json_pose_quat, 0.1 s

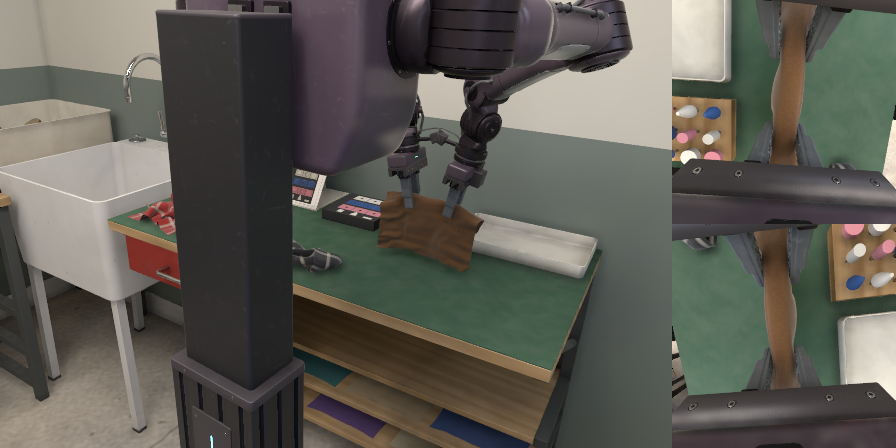R 533 -34 969, 0 21 -98, 100 3 0, 26. L 531 64 968, 1 -21 -98, -100 -4 0, 26. Base. Camera -565 -488 1404, 76 53 -38, 58 -81 2
{"right": {"position": [0.533, -0.034, 0.969], "rotation": [0.075, -0.691, -0.715, -0.074], "gripper": 0.026}, "left": {"position": [0.531, 0.064, 0.968], "rotation": [0.073, 0.716, -0.690, 0.077], "gripper": 0.026}, "base": [0.000, 0.000, 0.000]}

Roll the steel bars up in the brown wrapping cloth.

{"right": {"position": [0.517, -0.035, 0.954], "gripper": 0.016}, "left": {"position": [0.515, 0.063, 0.953], "rotation": [0.072, 0.717, -0.689, 0.077], "gripper": 0.017}}
